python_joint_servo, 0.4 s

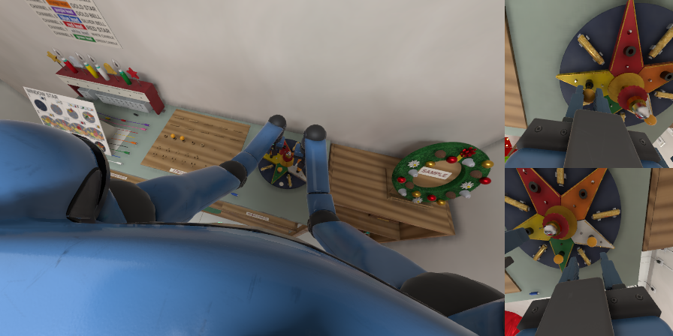R joints -15 20 85 0 -105 15, 540 -97 135, 0 0 -100, 0 -100 0, 42. L joints -18 34 53 0 -87 18, 603 51 81, 0 0 -100, 1 -100 0, 22. Torso joints 775. Base. Camera 91 17 881, 44 12 -89, 27 -96 0
right.servo_j([-0.254, 0.350, 1.483, -0.005, -1.835, 0.256])
right.gripper.move(0.042)
left.servo_j([-0.306, 0.593, 0.920, 0.000, -1.511, 0.315])
left.gripper.move(0.022)
torso.move(0.775)
base.move(0.000, 0.000, 0.000)

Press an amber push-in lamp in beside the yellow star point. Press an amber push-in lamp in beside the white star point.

left.servo_j([-0.306, 0.617, 0.814, 0.002, -1.430, 0.316])
left.gripper.move(0.000)
